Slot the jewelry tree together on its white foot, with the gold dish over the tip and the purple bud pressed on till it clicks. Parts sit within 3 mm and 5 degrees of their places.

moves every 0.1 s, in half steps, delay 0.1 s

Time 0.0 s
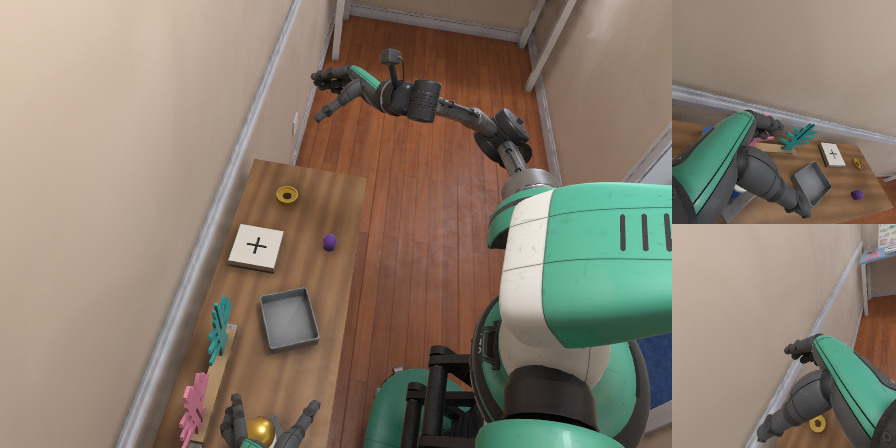C553 R505654447413549495494498600096t515488623i521606624m504606625r487607622l472604602e610679456 L494683306511545589599488493096t515512623i521394624m504394625r487393622l472396602e559728241

hold
R502492500 L502492500e502492494
R504478500e481510493 L502478500e507474485
R504462500500500502500e471512486 L502462500500500502500e512454481
R504450500e466502481 L502452498e512442479
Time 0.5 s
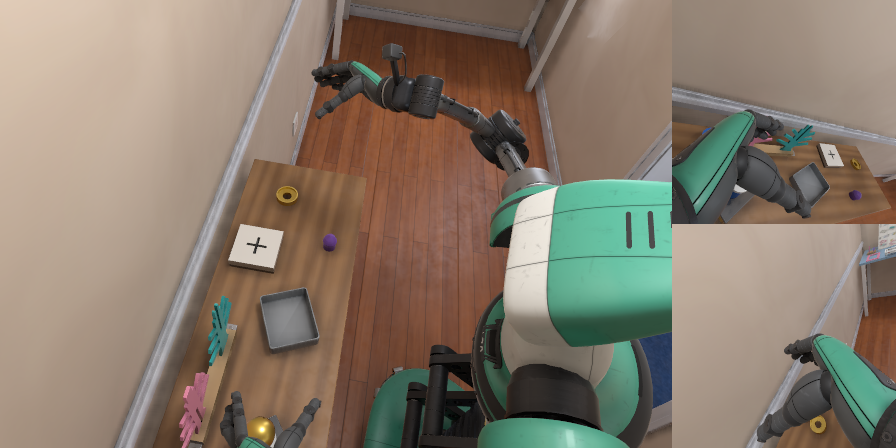C553 R505650447413549495493498600096t515488623i521606624m504606625r487607622l472604602e608680456 L494680306511545589599488493096t515512623i521394624m504394625r487393622l472396602e559726240

R504442500e460494479 L502444498e506436477
R500452500e470488480 L502452500e507442483
R498460500e478484482 L500458500e509448489
R498462500e480484482 L498462500e509450491
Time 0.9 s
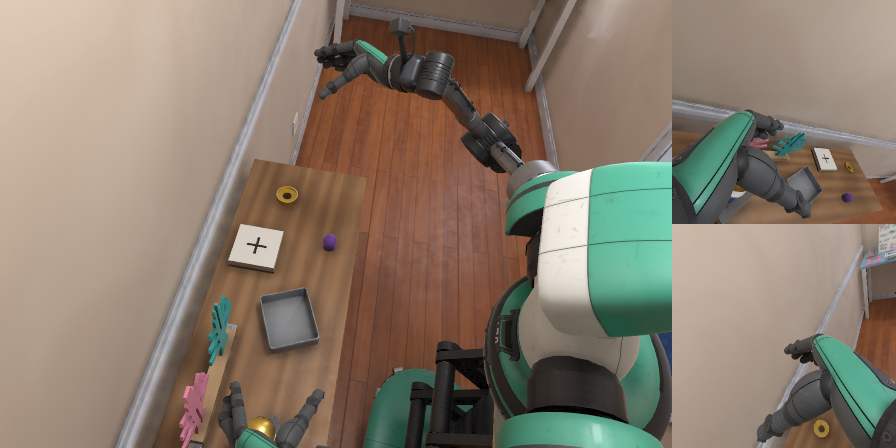C553 R506639447413549495493498600096t515488623i521606624m504606625r487607622l472604602e601679452 L494669306511545589599489493096t515512623i521394624m504394625r487393622l472396602e561713235

R498462500e480482480 L500462500e509450491
R498464500e480484478 L500464500e511452491
R498466500e478490472 L498466500e511450489
R498474500e479496468 L498474500e517454491
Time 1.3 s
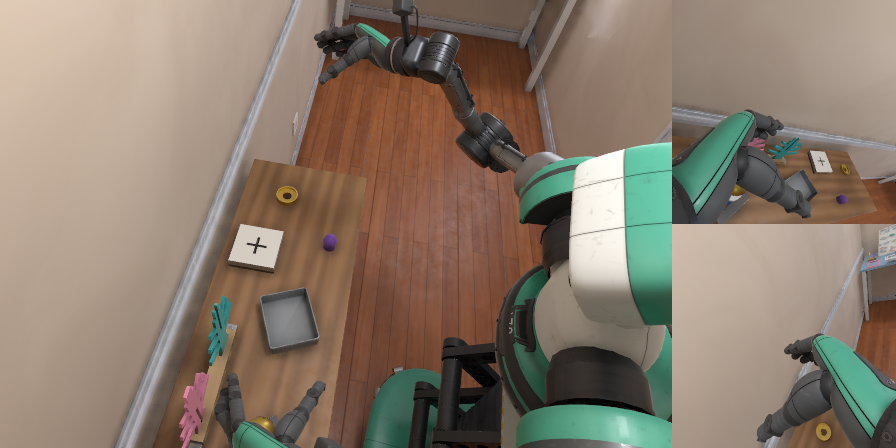C553 R505631447413549495493498600096t515488623i521606624m504606625r487607622l472604602e597675447 L494660306511545589599488493096t515512623i521394624m504394625r487393622l472396602e563702233

R496490500e477510468 L498490500500500498500e515470491
Re482514479
R498504500500502498500
hold
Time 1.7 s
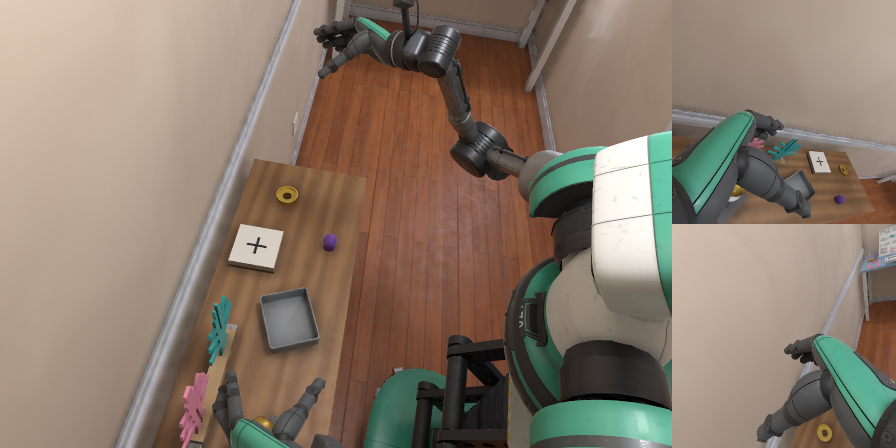C553 R505629447413549495493498600096t515488623i521606624m504606625r487607622l472604602e593677441 L494659306512545589599487493096t515512623i521394624m504394625r487393622l472396602e565695231

R500496500500500500500
hold
R502498500
Ri501500500m501500500r500484501l500495502
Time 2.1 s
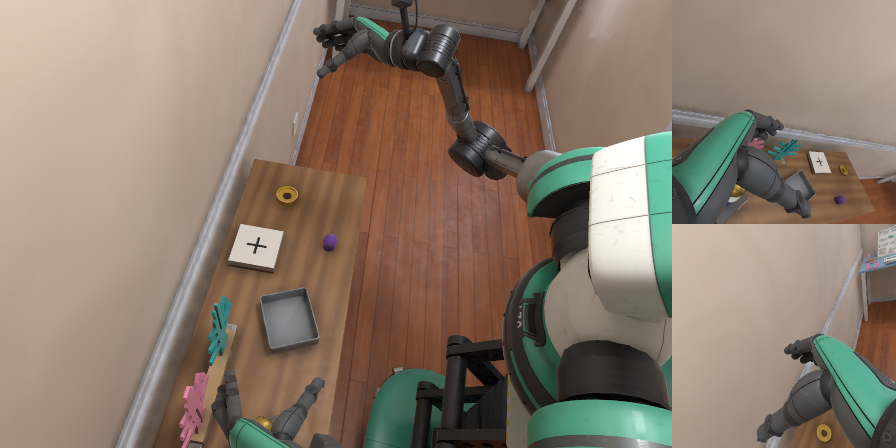C553 R505629447413549495494498600096t515488623i521606624m504606625r487607622l472604602e592677441 L494658306512545589599488493096t515512623i521394624m504394625r487393622l472396602e565696231

Ri502500500r500456492l502471507
Ri502500500m502500500r502439465l506443491
Rr503454448l507443463
Rr502480459l505468453
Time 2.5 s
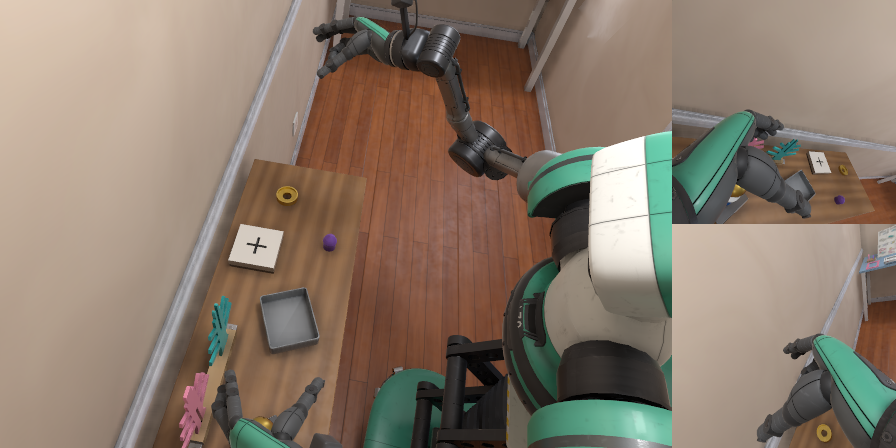C553 R505629447413550495494498600096t515488623i523605624m506606625r489549599l476556602e592677441 L493658306512545589599488493096t515512623i521394624m504394625r487393622l472396602e565696231

Rl501494470
Rl500500491
Rt500501500i500495501m500498500r500501496l500501496
R495508490500494500500t500507501i500490501m500493500l500500497
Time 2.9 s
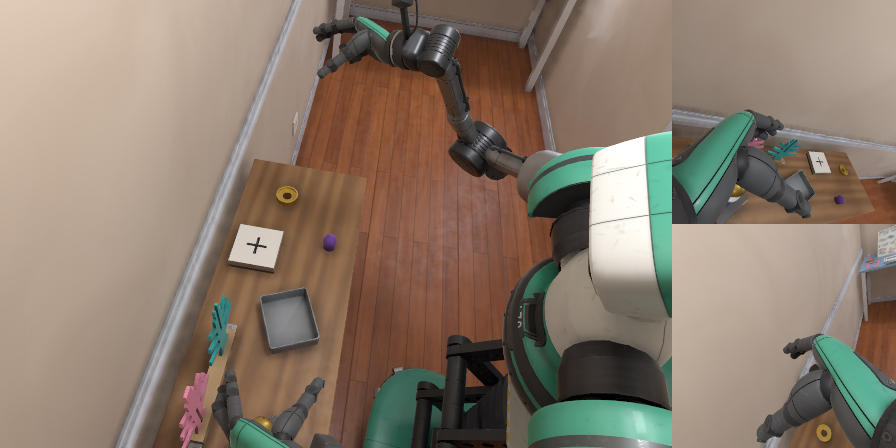C553 R505629447413549495494498600096t515488623i523605624m506606625r490539570l479538563e592677441 L494658306512545589599488493096t515512623i521394624m504394625r487393622l472396602e565696231

R490518479500488500500t500511501i501486501m500488500
R483530469500484500500t500514501i501488500m500488500r500500499
R479536464502480500500t500512500i500489500m500488500
R472546454502474498500t500512500i500489500m500488500
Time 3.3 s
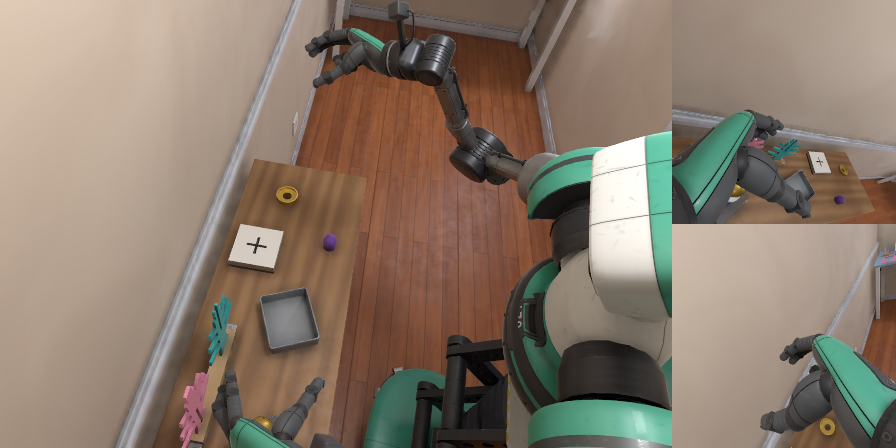C553 R502634442414550487484498599075t515501624i524589626m506593625r490540566l478539560e593680440 L494658306512545589599488493096t515512623i521394624m504394625r487393622l472396602e565696231

R468554446500468498500t500513500i500488500m500488500
R465558441500464498500t500513500i500489500m500488500
R463562439502464498500t500511500i500495500m500489500
R461564437502464500500t500502500i500496500m500495500
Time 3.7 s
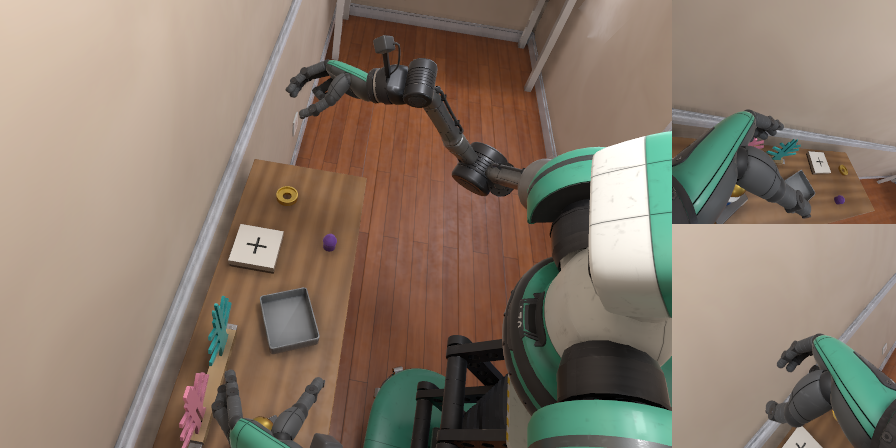C553 R495646429421551468461498592045t515517624i524575626m506578625r490540566l478539560e596687436 L494658306512545589599488493096t515512623i521394624m504394625r487393622l472396602e565696231

R461564435500462500500t500502500m500496500
R461564435500462498500i500498500m500499500e507516487
R461564435500464498500t500507499i499496499m500496499r500500498l501500498
R461564435502464498500t500502500i500500499m500499500r500500499l501500500
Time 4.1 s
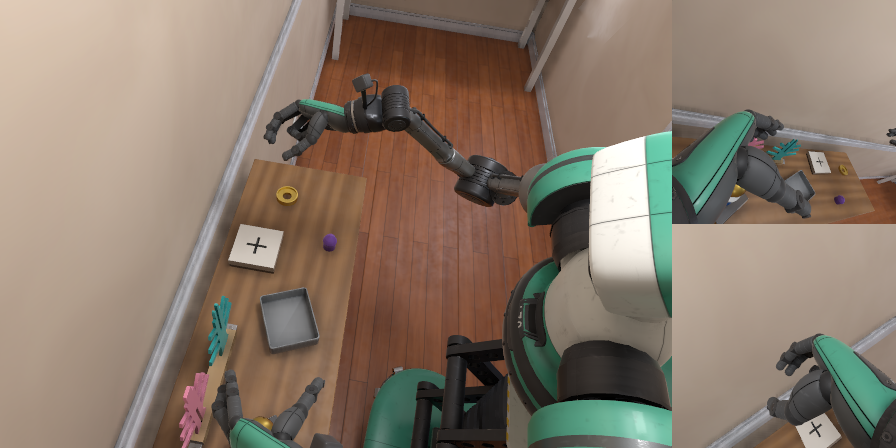C553 R487660414433552447437498578038t515520624i524572626m506573625r490540566l478539560e598692432 L494658306512545589599488493096t515512623i521394624m504394625r487393622l472396602e565695231

R461566435502462498500i500501500r500500501
R459566435500462500500r500500501l500500501
R458564433500462500500m500501500
R458564433502464498500
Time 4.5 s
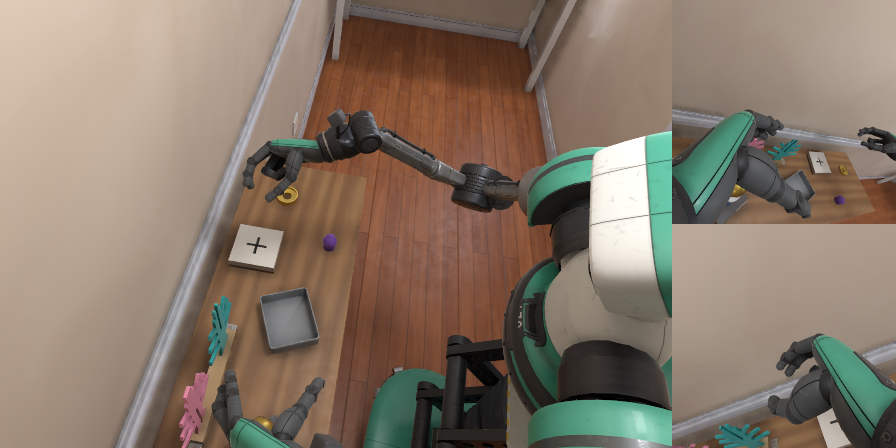C553 R478675399451553431418498557035t515522624i524572625m506572625r490540566l479539560e596694429 L494658306512545589599488493096t515512623i521394624m504394625r487393622l472396602e565695231

R459564435502464498500
R456564433502464498500
R456564433502464498500
R463562439500468500500
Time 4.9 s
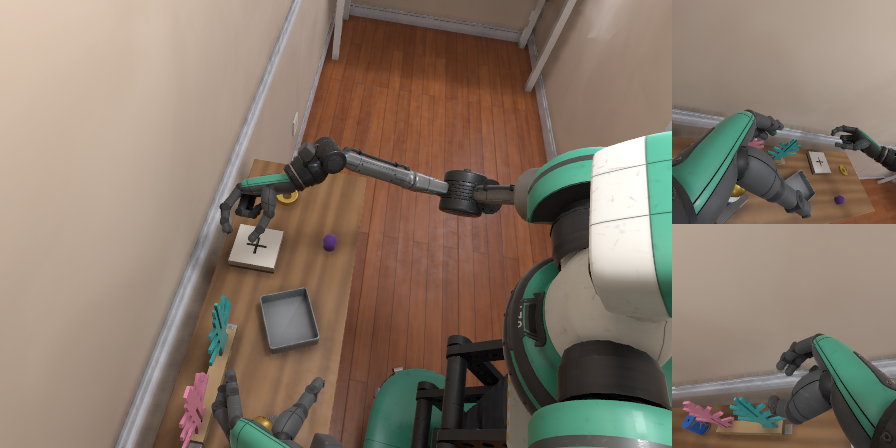C553 R470689384473555421405500532036t515522624i524572625m506572625r490540566l479539560e587694424 L494658306512545589599488493096t515512623i521394624m504394625r487393622l472396602e565695231

R471560444500476500500
R478554452502484500500
R487548461502490500500
R492538473
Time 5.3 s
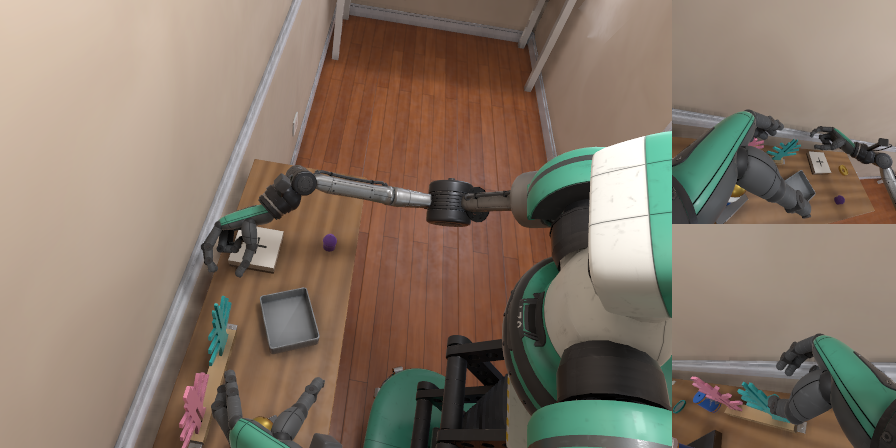C553 R465701372487555417401500516036t515522624i524572625m506572625r490540566l479539560e578694416 L493658306512545589599488493096t515512623i521394624m504394625r487393622l472396602e565695231

R496530480
R499516488
R500506496
hold
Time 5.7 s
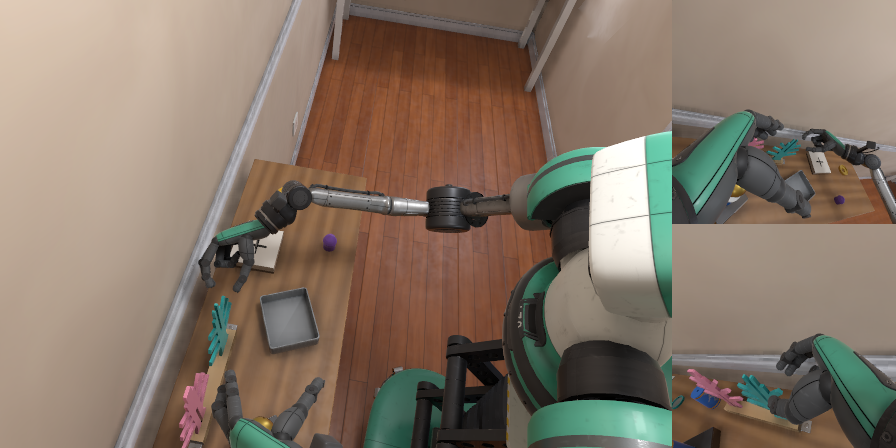C553 R464707368487555418401500515036t515522624i524572625m506572625r490540566l479539560e577695413 L494658306512545589599488493096t515512623i521394624m504394625r487393622l472396602e565695231

hold
R499512488t500502500i500498500m500498500
R498524474500500498500t500505500i500495500m500495500
R495532466t500505500
R495532466t500505500i500495500m500495500
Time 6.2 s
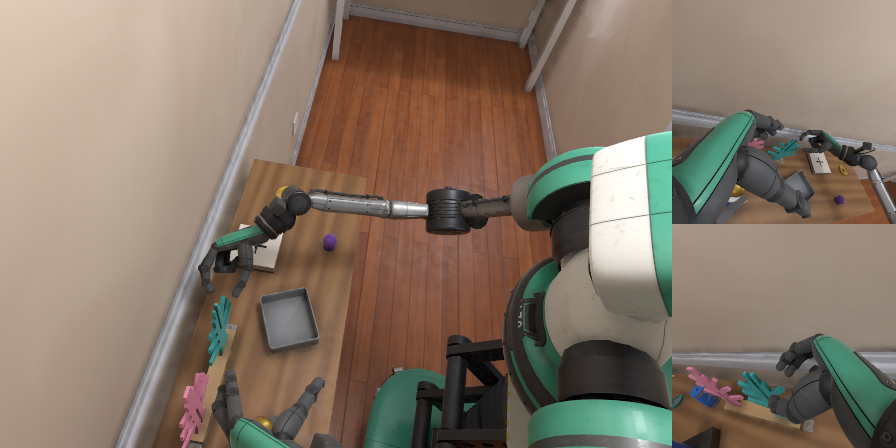C553 R464710366488555417401500515032t515524624i524570625m506570625r490540566l479539560e577696411 L494658306512545589599488493096t515512623i521394624m504394625r487393622l472396602e565695231

R498528472i500499500m500499500
R498520480t500507498i500496499m500496499r500500498l500501498
R499510490t500501500i500499500m500499500r500500499l500501500
Rt500505499i500497499m500497499r500500499l500500499
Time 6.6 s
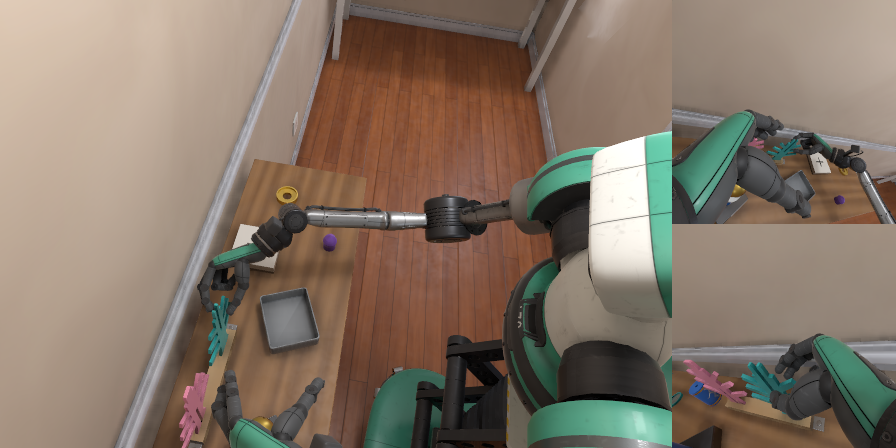C553 R463716360488555417401501515022t515529624i524566625m506566625r490540566l479539559e577697407 L493658306512545589599488493096t515512623i521394624m504394625r487393622l472396602e565695231

Rt500498501i500500501m500500501r500500501l500500501
hold
Rt500500501i500499501m500499501
Rt500504500i500494500m500495500
Rt500505500i500493500m500494500
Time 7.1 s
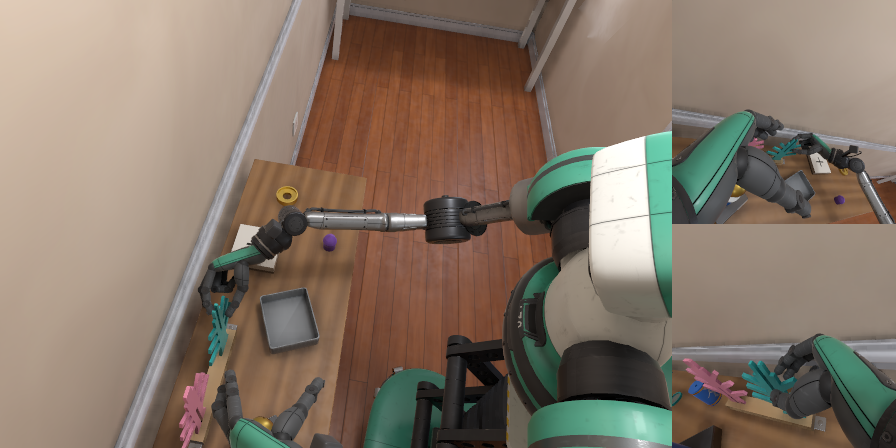C553 R463716359488555418401501515018t515531625i524564626m506564626r490540566l478540560e577697407 L494658306512545589599488493096t515512623i521394624m504394625r487393622l472396602e565695231

Rt500505500i500493500m500494500
Rt500504500i500493500m500494500
Rt500504500i500493500m500494500
Rt500505500i500494499m500494499
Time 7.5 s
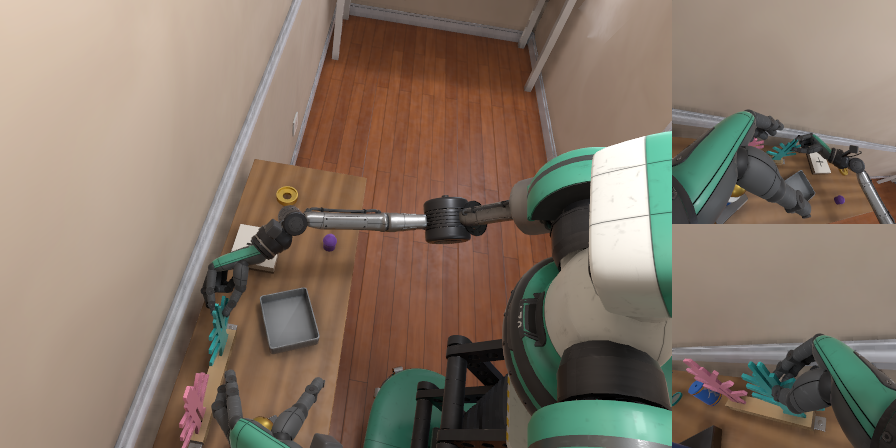C553 R463716359488555418401501515005t515536625i524555626m506556626r490540566l478540560e577697407 L494658306512545589599488493096t515512623i521394624m504394625r487393622l472396602e565695231

Rt500504498i499496498m500498498
Rt501511496i498495497m500497497r500500498l501500498
Rt502517493i498493496m500495496r500500497
R500500500i498492497m500494497r500500497l501500497
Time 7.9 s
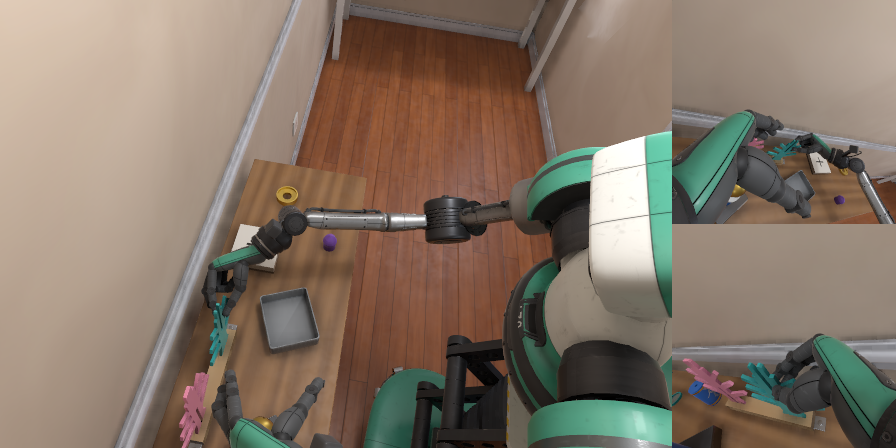C553 R463716359488555418401501515002t515537624i524554626m506554625r490540565l479540559e577697407 L494658306512545589599488493096t515512623i521394624m504394625r487393622l472396602e565695231

Rr500500497
Rr500500497l501500498
Ri498491497m499493497r500500497l500500498
Rr500500497l500500498
Rl501498499
Rm499494497
hold
Rl501500500
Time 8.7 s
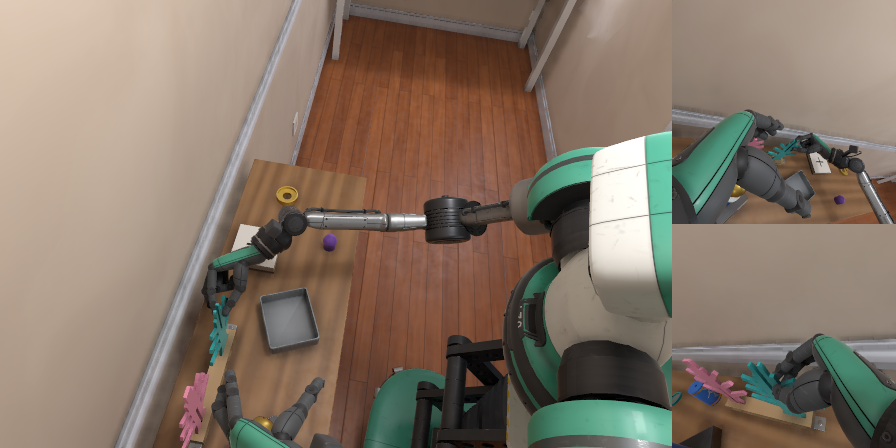C553 R463716359488555418401501515001t515538624i524553626m506554625r490540559l479538554e577697407 L494658306512545589599488493096t515512623i521394624m504394625r487393622l472396602e565695231

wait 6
R500484500
R502468500
R502452502
R504446506500502500500
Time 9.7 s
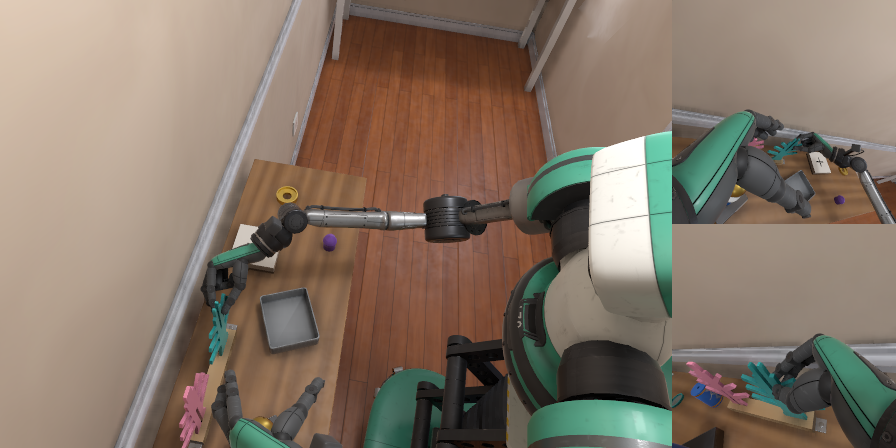C553 R463713359488555418401501515001t515538624i524553626m506554625r490540559l480538554e576697407 L493658306512545589599488493096t515512623i521394624m504394625r487393622l472396602e565695231

R513446515500512500500
R524456528500524500500
R533476537500530500500
R537492541500534500500
